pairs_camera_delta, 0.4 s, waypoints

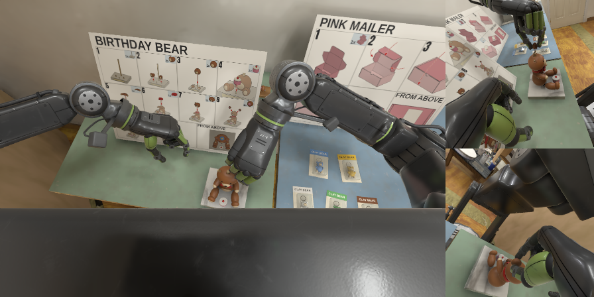R 48 57 488, -24 44 86, -36 79 -50, 2, tips 15 34 124, 16 59 125, 7 45 64, -10 42 57, -22 41 52. L -127 18 554, 15 67 73, -97 25 -4, 28, tips 15 -17 124, 15 -77 125, 6 -44 75, -10 -40 66, -21 -39 60. Base. Head 0 66. Camera 613, 0 -41 -91

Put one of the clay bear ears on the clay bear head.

R: position x=-5 y=+0 z=+3 rotation rx=-0.5 ry=-0.2 rz=+0.6 grip=-2 thumb thumb_x=+0 thumb_y=+6 thumb_z=-2 index index_x=+1 index_y=-6 index_z=-2 middle middle_x=+0 middle_y=+0 middle_z=+0 ring ring_x=+0 ring_y=+0 ring_z=+0 little little_x=+0 little_y=+0 little_z=+0 | L: position x=+0 y=+0 z=+0 grip=-1 thumb thumb_x=+0 thumb_y=+0 thumb_z=+0 index index_x=+0 index_y=+0 index_z=+0 middle middle_x=+0 middle_y=-1 middle_z=+0 ring ring_x=+0 ring_y=+0 ring_z=+0 little little_x=+0 little_y=+0 little_z=+1 | base forward=+0 left=+0 turn_left=+0.0
